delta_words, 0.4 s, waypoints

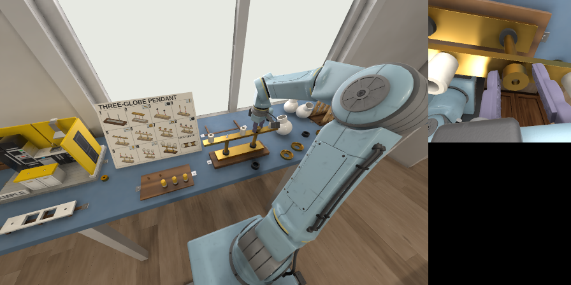R 187 410 517, 0 100 0, 76 0 65, 36. Base. Camera 1429, 0 69 72, 100 0 0

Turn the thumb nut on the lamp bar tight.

R right 14 near 7 ccw 50
